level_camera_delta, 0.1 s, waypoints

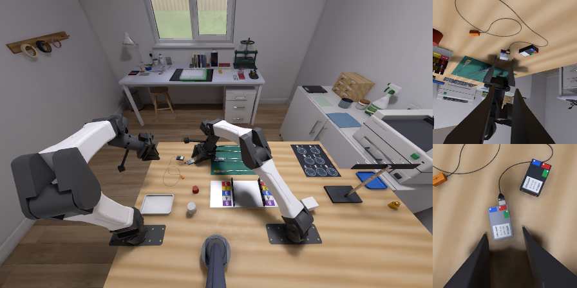R -123 632 497, -45 87 -20, -43 -2 90, 44. L -275 518 423, 67 68 31, -42 0 91, 26. Camera 1517, 0 72 70, 100 0 0

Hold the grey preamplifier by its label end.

R502500498500500500499 L500500500500499500500
